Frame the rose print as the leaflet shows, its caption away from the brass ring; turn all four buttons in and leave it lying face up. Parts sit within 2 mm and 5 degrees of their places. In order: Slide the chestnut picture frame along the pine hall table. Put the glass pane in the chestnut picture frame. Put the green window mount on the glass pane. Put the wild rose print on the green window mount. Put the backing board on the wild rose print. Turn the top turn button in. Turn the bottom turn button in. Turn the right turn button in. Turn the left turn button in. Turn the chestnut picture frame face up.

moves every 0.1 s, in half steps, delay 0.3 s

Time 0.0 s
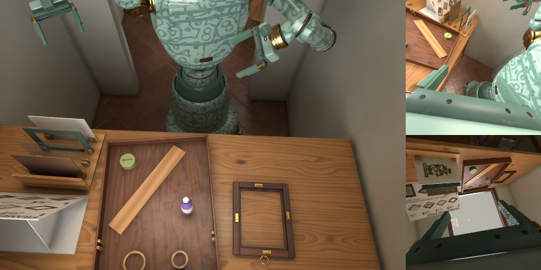C559 R386666438537553424592492539110e418602443 L524670418421561502487480597110e604683458

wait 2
L496502501501500504500
L494506500502500508500
L489512499502500512500
R501498502 L485516498503498518500e497534511
L480518498505498524500e497544518
L479520498507496529500e494552523
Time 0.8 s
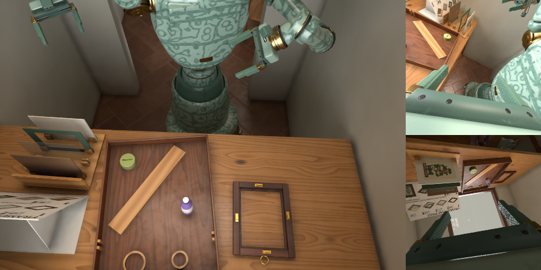C559 R386666438537553424592492539110e418602443 L523670418419559503488479597110e604685458

L478522496508494533500e492562528
L478524496511490536500e488570537
L482524495513486542500e486576544
L485522492516482545500e483578555
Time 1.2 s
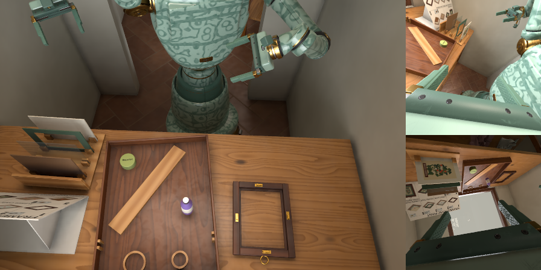C559 R386666438537553424592492539110e418602443 L519674418411545503490474596110e603694461

L493524490519478549500e480580565
L502528485523474549500e479578575
L513534481526468551500e475576585
L525540480530462551500e472570594
